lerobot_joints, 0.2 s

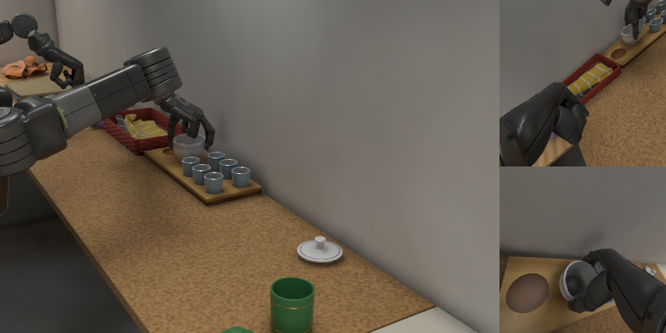R joints 114 4 -109 68 -107 89 -66, 638 -35 72, 4 3 -100, 66 -75 0, 76, tips 16 0 124, 24 91 125, 6 91 125, -10 43 56, -22 41 51. L joints 105 72 -79 95 100 -68 -1, 540 355 152, -5 -9 -99, -90 44 0, 0, tips 21 -44 81, 17 -48 125, 6 -43 74, -10 -40 66, -22 -39 60. Torso joints 168. Base. Camera -392 -1237 602, 68 65 -35, 69 -72 0
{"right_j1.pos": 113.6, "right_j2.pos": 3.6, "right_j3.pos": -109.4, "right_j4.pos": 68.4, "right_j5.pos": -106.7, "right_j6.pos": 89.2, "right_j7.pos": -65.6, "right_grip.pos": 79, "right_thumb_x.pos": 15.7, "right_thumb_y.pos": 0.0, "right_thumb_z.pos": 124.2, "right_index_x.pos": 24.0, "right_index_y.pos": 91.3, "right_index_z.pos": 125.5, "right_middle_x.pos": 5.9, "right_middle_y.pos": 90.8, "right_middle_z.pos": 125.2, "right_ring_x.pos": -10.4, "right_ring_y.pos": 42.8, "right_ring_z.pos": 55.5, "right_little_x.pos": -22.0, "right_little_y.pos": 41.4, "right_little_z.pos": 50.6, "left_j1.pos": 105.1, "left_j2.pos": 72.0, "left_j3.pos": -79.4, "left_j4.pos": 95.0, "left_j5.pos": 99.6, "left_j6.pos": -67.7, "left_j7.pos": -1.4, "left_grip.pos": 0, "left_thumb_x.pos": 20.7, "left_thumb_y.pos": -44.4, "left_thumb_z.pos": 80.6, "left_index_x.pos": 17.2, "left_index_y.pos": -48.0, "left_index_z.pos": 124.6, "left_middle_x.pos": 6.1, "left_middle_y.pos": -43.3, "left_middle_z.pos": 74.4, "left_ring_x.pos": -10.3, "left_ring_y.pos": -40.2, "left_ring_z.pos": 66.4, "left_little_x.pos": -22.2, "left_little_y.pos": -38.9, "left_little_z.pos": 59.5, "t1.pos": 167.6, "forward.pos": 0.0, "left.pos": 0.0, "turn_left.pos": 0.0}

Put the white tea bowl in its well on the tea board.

{"right_j1.pos": 113.0, "right_j2.pos": 3.5, "right_j3.pos": -109.7, "right_j4.pos": 68.5, "right_j5.pos": -107.1, "right_j6.pos": 88.8, "right_j7.pos": -65.2, "right_grip.pos": 64, "right_thumb_x.pos": 16.7, "right_thumb_y.pos": 19.7, "right_thumb_z.pos": 124.3, "right_index_x.pos": 23.0, "right_index_y.pos": 80.7, "right_index_z.pos": 125.2, "right_middle_x.pos": 5.9, "right_middle_y.pos": 81.2, "right_middle_z.pos": 124.3, "right_ring_x.pos": -10.6, "right_ring_y.pos": 43.0, "right_ring_z.pos": 55.2, "right_little_x.pos": -21.3, "right_little_y.pos": 40.6, "right_little_z.pos": 51.5, "left_j1.pos": 105.1, "left_j2.pos": 72.1, "left_j3.pos": -79.4, "left_j4.pos": 95.0, "left_j5.pos": 99.6, "left_j6.pos": -67.7, "left_j7.pos": -1.3, "left_grip.pos": 0, "left_thumb_x.pos": 20.7, "left_thumb_y.pos": -44.5, "left_thumb_z.pos": 80.6, "left_index_x.pos": 17.3, "left_index_y.pos": -48.3, "left_index_z.pos": 124.2, "left_middle_x.pos": 6.1, "left_middle_y.pos": -43.3, "left_middle_z.pos": 74.4, "left_ring_x.pos": -10.3, "left_ring_y.pos": -40.2, "left_ring_z.pos": 66.3, "left_little_x.pos": -22.1, "left_little_y.pos": -38.9, "left_little_z.pos": 59.5, "t1.pos": 167.7, "forward.pos": 0.0, "left.pos": 0.0, "turn_left.pos": 0.0}
